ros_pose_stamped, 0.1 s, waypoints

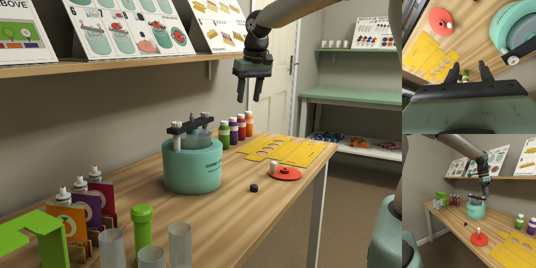R 545 -78 254, 17 -11 -98, 58 81 1, 46. Camera 102 858 424, 53 -80 -27, -83 -55 0
pose: {position: {x: 0.5448, y: -0.0778, z: 0.2537}, orientation: {x: 0.306, y: 0.947, z: -0.027, w: 0.096}}
gripper: {position: 0.0462}

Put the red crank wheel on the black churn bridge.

pose: {position: {x: 0.5262, y: -0.0932, z: 0.2423}, orientation: {x: 0.203, y: 0.972, z: -0.022, w: 0.117}}
